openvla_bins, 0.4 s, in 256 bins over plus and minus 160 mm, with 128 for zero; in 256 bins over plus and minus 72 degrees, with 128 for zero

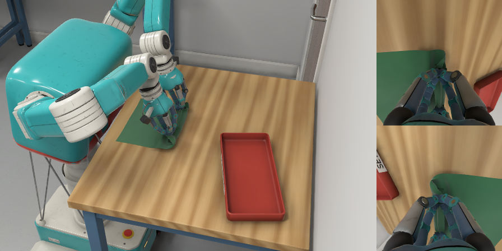R -57 14 1272, 31 78 55, -48 -37 80, 2, tips 0 -6 124, 5 0 124, 0 9 123, -9 0 124. L -27 -65 1369, 31 78 54, 82 -51 26, 1, tips 0 6 124, 5 0 125, 0 -9 124, -8 0 124. Camera 856, 1 -77 -64

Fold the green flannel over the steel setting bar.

125 129 129 128 129 127 0 128 128 128 128 128 128 128 128 128 128 128 128 125 129 130 128 129 127 0 128 128 128 128 128 128 128 128 128 128 128 128
